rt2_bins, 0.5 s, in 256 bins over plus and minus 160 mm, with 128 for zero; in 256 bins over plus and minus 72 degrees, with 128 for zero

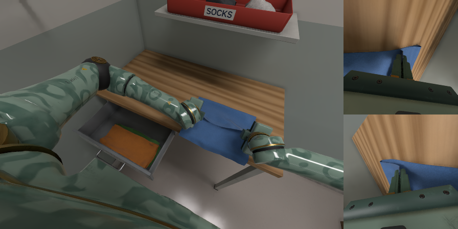R 520 -144 823, 70 -2 -71, -71 3 -70, 2. L 534 87 823, 70 -4 -71, 71 -3 70, 2. Base. Head 26 54. Camera 157 32 1302, 52 25 -81, 44 -90 0

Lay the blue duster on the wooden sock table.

0 127 128 131 128 127 129 212 127 128 131 128 128 128 213 128 128 128 128 128
